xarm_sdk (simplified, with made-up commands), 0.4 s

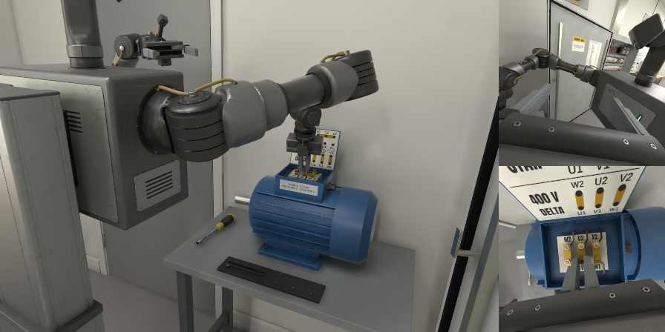R 646 -241 311, 31 7 -95, 21 -98 0, 9. L 370 61 673, -46 -89 -7, -88 46 -6, 110. Base. Camera -394 -632 701, 81 47 -33, 51 -86 2
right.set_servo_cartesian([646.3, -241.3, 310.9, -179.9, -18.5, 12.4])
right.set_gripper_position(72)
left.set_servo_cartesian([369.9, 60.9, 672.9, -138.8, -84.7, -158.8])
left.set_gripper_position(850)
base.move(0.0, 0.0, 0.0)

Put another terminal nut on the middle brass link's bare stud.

right.set_servo_cartesian([646.2, -241.7, 308.8, -179.9, -18.5, 12.4])
right.set_gripper_position(50)
left.set_servo_cartesian([369.6, 60.8, 673.0, -138.8, -84.7, -158.8])
